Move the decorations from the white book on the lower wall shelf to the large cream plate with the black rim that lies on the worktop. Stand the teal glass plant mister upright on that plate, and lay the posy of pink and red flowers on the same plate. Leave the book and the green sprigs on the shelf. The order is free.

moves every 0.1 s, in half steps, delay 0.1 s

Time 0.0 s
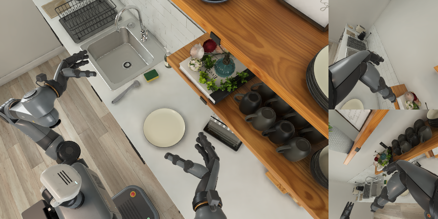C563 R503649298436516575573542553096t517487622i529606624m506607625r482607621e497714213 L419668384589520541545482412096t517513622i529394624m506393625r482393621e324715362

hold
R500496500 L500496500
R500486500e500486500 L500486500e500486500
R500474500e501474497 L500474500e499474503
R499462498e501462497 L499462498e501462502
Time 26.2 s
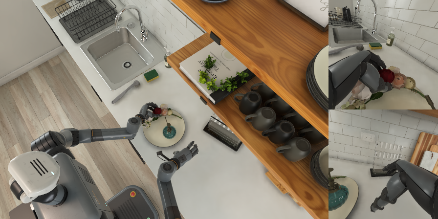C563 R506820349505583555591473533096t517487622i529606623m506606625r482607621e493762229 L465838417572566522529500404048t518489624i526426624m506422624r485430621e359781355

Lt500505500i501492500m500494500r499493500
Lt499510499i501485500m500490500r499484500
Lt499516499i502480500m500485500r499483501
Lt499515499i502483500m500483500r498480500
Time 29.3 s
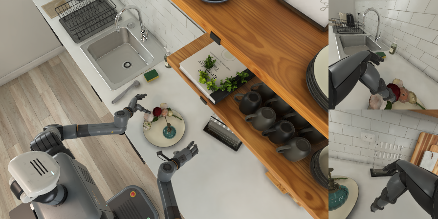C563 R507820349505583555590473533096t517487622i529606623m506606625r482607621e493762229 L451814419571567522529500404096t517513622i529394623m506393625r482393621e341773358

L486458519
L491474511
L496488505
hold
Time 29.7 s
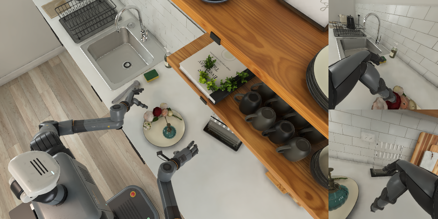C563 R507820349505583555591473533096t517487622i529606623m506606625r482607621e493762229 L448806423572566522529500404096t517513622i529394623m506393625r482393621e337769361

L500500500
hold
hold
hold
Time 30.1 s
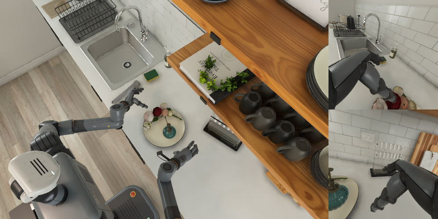C563 R507820349505583555591473533096t517487622i529606623m506606625r482607621e493762229 L448806423571566522529500404096t517513622i529394623m506393625r482393621e337769361

hold
hold
hold
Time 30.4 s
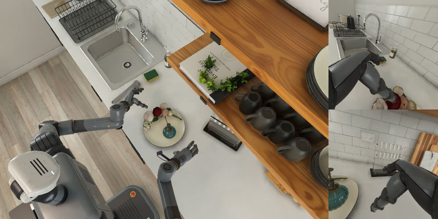C563 R507820349505583555591473533096t517487622i529606623m506606625r482607621e493762229 L448806423571566522529500404096t517513622i529394623m506393625r482393621e337769361

hold
hold
hold
hold
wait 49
done
